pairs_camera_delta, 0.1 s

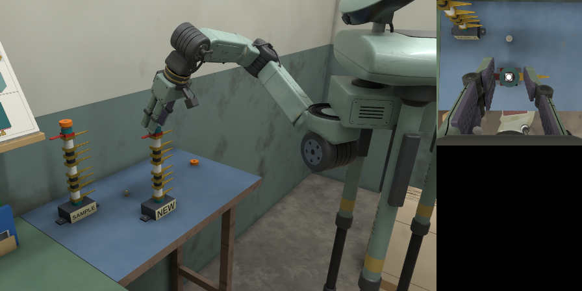R -165 -64 986, -42 69 60, 59 -30 75, 39. Base. Camera 608, 3 -92 -39

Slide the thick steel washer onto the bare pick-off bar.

position x=+3 y=-3 z=-4 rotation rx=-0.3 ry=+0.3 rz=-0.1 | base forward=+0 left=+0 turn_left=+0.0
